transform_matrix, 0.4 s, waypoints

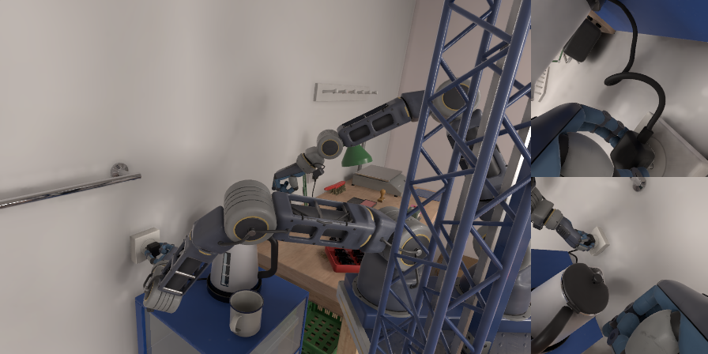R 451 386 319, 2 8 -100, 26 96 9, 0, tips 18 37 68, 15 39 104, 5 36 63, -8 34 56. L 400 753 151, 63 77 6, -78 63 3, 31, tips 13 -17 104, 20 -61 105, 5 -60 105, -9 -36 47. Camera -433 492 658, 95 -6 -30, -4 -100 7
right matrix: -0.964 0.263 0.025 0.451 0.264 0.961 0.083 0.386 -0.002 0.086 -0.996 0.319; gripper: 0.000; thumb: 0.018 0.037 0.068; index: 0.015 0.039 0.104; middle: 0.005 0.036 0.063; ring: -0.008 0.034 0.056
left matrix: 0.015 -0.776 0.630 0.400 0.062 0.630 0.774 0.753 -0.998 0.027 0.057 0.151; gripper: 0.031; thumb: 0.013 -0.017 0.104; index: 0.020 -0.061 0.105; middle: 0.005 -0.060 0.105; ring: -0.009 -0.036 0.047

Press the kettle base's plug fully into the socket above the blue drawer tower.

right thumb: 0.019 0.038 0.068; index: 0.014 0.041 0.105; ring: -0.008 0.033 0.056
left matrix: 0.017 -0.776 0.630 0.407 0.062 0.630 0.774 0.762 -0.998 0.026 0.059 0.151; gripper: 0.015; thumb: 0.016 -0.055 0.088; index: 0.018 -0.041 0.099; middle: 0.004 -0.041 0.097; ring: -0.008 -0.035 0.047
